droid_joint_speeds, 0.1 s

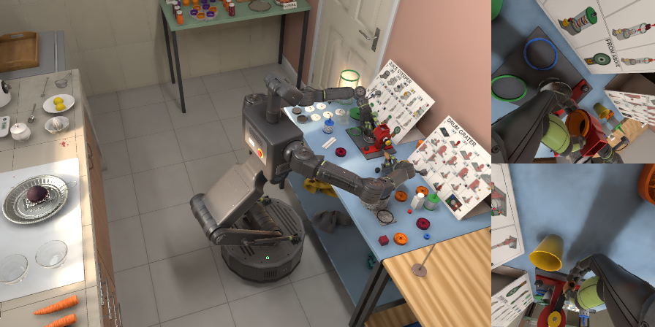R joints 88 64 -103 78 -36 53 -66, 567 -280 62, 49 87 -4, -18 5 -98, 15, tips 14 33 124, 23 62 125, 6 64 125, -11 43 56, -22 41 51. L joints 79 -1 -62 30 110 -75 94, 616 -117 116, -21 -98 -3, -18 1 98, 50, tips 15 -15 124, 24 -79 125, 6 -80 125, -10 -43 56, -22 -42 51. Torso joints 264. Base. Camera -804 -1212 1569, 34 60 -72, 87 -49 0

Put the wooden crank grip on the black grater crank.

[0.00, -0.10, -0.01, 0.13, -0.08, -0.19, 0.17, 1.00, 0.000, 0.000, 0.000, 0.000, 0.000, 0.000, 0.000, 0.000, 0.000, 0.000, 0.000, 0.000, 0.000, 0.000, 0.000, 0.00, 0.00, 0.00, 0.00, 0.00, 0.00, 0.00, 0.64, 0.000, 0.000, 0.000, 0.000, 0.000, 0.000, 0.000, 0.000, 0.000, 0.000, 0.000, 0.000, 0.000, 0.000, 0.000, 0.000, 0.000, 0.000, 0.00]
